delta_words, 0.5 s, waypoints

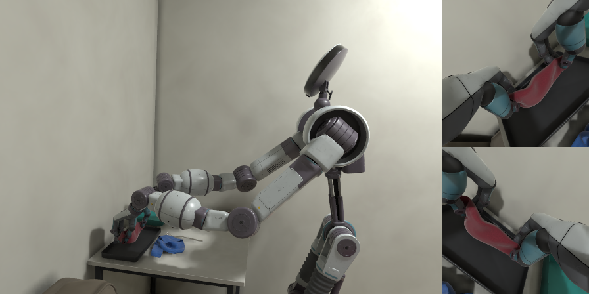R -377 637 1464, 1 100 0, -100 1 0, 3, tips 22 48 152, 30 72 155, 6 71 154. L -403 637 1297, 0 100 0, 93 0 -37, 0, tips 21 -53 151, 30 -71 154, 6 -69 152. Base. Camera 704, 1 14 99, 100 -6 0

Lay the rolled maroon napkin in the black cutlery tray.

R left 12 down 22 away 1 tipaway 0 close 3t501515495i500488496m501496498 L left 12 down 22 away 1 tipaway 0t502489496i499510496m500501499 B500500500
